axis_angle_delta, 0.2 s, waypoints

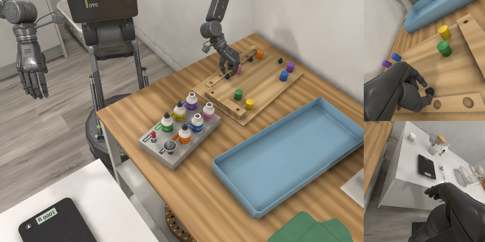R 518 -219 317, 0 0 -100, 100 0 0, 96, tips 15 -12 123, 21 106 124, 4 106 125, -13 107 122, -28 104 102. L 318 502 43, 0 0 -100, -60 -80 0, 9, tips 15 -30 124, 15 -64 125, 7 -43 74, -10 -40 66, -22 -39 59. Base. Camera 1396 43 1081, -62 14 -77, 22 98 0

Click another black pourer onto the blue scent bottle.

right position: 0.0 0.0 0.0
left position: 0.0 0.0 -0.6; rotation: 0.35 -0.05 0.94 0.1; gripper: 0.4; thumb: 0.0 -0.3 0.0; index: 0.0 0.5 0.0; middle: 0.0 0.0 0.0; ring: 0.0 0.0 0.0; little: 0.0 0.0 -0.1
